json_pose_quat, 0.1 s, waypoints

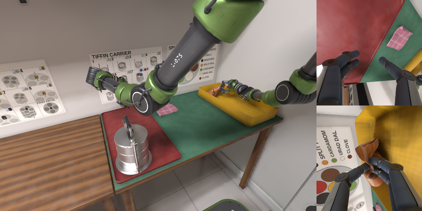R 681 -403 89, 88 0 -47, -47 0 -88, 0, tips 0 -5 143, 12 7 145, -12 7 145. L 629 331 173, 1 -37 -93, 34 -87 35, 45, tips 0 32 146, 12 -30 147, -12 -30 147. Base. Camera -114 466 570, 80 -33 -50, -40 -92 -4
{"right": {"position": [0.681, -0.403, 0.089], "rotation": [0.363, -0.607, 0.605, -0.366], "gripper": 0.000, "thumb": [0.000, -0.005, 0.143], "index": [0.012, 0.007, 0.145], "middle": [-0.012, 0.007, 0.145]}, "left": {"position": [0.629, 0.331, 0.173], "rotation": [0.187, 0.967, 0.172, -0.029], "gripper": 0.045, "thumb": [0.000, 0.032, 0.146], "index": [0.012, -0.030, 0.147], "middle": [-0.012, -0.030, 0.147]}, "base": [0.000, 0.000, 0.000]}

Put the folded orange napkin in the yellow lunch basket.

{"right": {"position": [0.675, -0.404, 0.084], "rotation": [0.361, -0.607, 0.607, -0.364], "thumb": [0.000, 0.009, 0.135], "index": [0.012, -0.004, 0.139], "middle": [-0.012, -0.005, 0.139]}, "left": {"position": [0.630, 0.330, 0.172], "middle": [-0.012, -0.031, 0.147]}}
